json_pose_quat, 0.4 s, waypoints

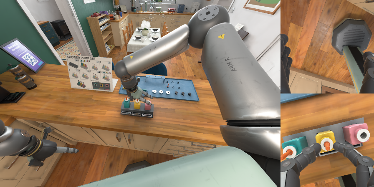R 532 -82 1082, 24 -20 -95, -48 -87 6, 20, tips 0 -20 145, 23 98 133, 0 18 146, -23 100 131. L 299 362 1038, 0 0 -100, 0 -100 0, 126, tips 0 76 145, 23 -74 147, 0 -74 147, -23 -74 147. Base. Camera 131 -15 1590, 65 -15 -75, -22 -98 0
{"right": {"position": [0.532, -0.082, 1.082], "rotation": [0.067, 0.957, -0.241, 0.143], "gripper": 0.020, "thumb": [0.000, -0.020, 0.145], "index": [0.023, 0.098, 0.133], "middle": [0.000, 0.018, 0.146], "ring": [-0.023, 0.100, 0.131]}, "left": {"position": [0.299, 0.362, 1.038], "rotation": [0.001, -1.000, 0.000, -0.001], "gripper": 0.126, "thumb": [0.000, 0.076, 0.145], "index": [0.023, -0.074, 0.147], "middle": [0.000, -0.074, 0.147], "ring": [-0.023, -0.074, 0.147]}, "base": [0.000, 0.000, 0.000]}

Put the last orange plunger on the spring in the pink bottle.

{"right": {"position": [0.532, -0.082, 1.085], "gripper": 0.021, "thumb": [0.000, -0.021, 0.145], "index": [0.023, 0.102, 0.129], "middle": [0.000, 0.019, 0.146], "ring": [-0.023, 0.103, 0.129]}}
